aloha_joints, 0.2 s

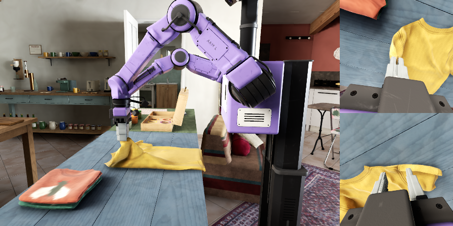R joints 117 -6 19 64 0 -63 53, 618 -96 870, 0 0 -100, -20 -98 0, 42. L joints 142 -2 16 96 3 -55 47, 531 132 940, -1 0 -100, 18 -98 0, 4. Torso joints 734. Base. Camera 223 940 1197, 15 -97 -19, -99 -15 0
[2.472, -0.038, 0.286, 1.673, 0.051, -0.952, 0.822, 0.04, 2.038, -0.103, 0.327, 1.121, -0.006, -1.102, 0.922, 0.44, 0.734, 0.000, 0.000, 0.000]

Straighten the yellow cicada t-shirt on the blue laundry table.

[2.454, -0.074, 0.332, 1.633, 0.042, -0.988, 0.794, 0.05, 2.144, -0.037, 0.300, 1.271, -0.013, -1.054, 0.921, 0.44, 0.734, 0.000, 0.000, 0.000]
